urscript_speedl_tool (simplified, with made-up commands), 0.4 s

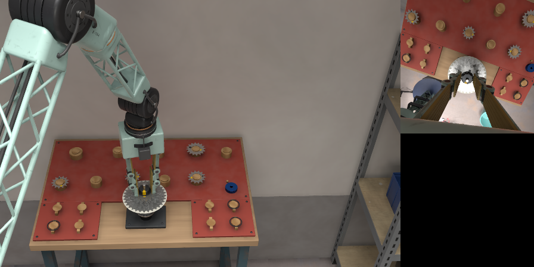R -141 1200 1136, 0 100 0, 97 0 25, 39. Base. Camera 1343, 2 65 76, 100 -3 0

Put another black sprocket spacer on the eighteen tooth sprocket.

speedl(in_tool([0.000, 0.000, 0.000, 0.00, 0.00, 0.00]), a=5)
rq_move(176)
set_base([0.000, 0.000, 0.000])
